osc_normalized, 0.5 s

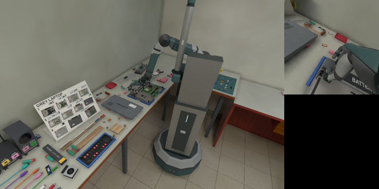R -71 557 833, -32 7 -95, 23 97 0, 23, tips 16 20 107, 17 73 107, 6 43 74. Base. Camera -1257 81 1737, 77 24 -58, 34 -94 5

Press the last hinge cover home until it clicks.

[0.005, -0.001, 0.074, 0.001, -0.141, 0.171, 0.69, 0.001, 0.023, -0.006, 0.000, -0.049, 0.000, 0.000, 0.000, 0.000, 0.000, 0.000, 0.000]
